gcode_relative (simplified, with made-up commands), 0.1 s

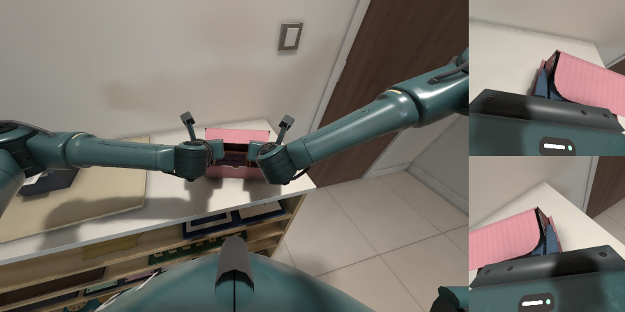R 506 -100 104, 86 -10 -51, -16 -98 -7, 2. L 520 85 102, 86 0 -51, 4 -100 6, 2. Base. Head 0 43. Camera 112 0 433, 73 0 -68, 0 -100 0

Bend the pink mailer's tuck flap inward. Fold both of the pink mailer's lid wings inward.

T1 G91 G1 X0.6 Y0.4 Z-2.7 A0.0 B-2.3 C0.0 S0.0
T2 G91 G1 X-0.6 Y-2.4 Z-3.5 A-0.2 B-2.2 C-0.1 S0.0
